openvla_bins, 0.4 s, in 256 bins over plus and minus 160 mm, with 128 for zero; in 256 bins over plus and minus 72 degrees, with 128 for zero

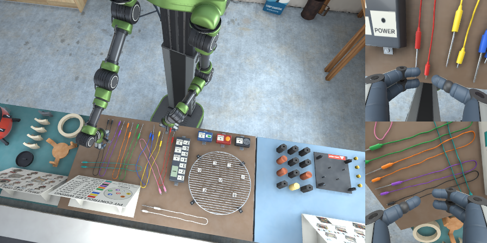R -492 130 1480, 0 41 91, -43 83 -37, 20, tips 0 -18 129, 12 19 130, -12 19 130. L -87 50 1613, 8 42 90, -98 -12 14, 19, tips 0 18 128, 12 -18 130, -12 -18 130. Base. Camera 2389, 0 -41 -91

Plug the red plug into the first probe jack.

128 128 128 128 128 128 44 128 128 128 128 128 128 128 128 128 128 128 129 128 128 128 44 128 129 130 128 127 129 128 127 129 128 128 128
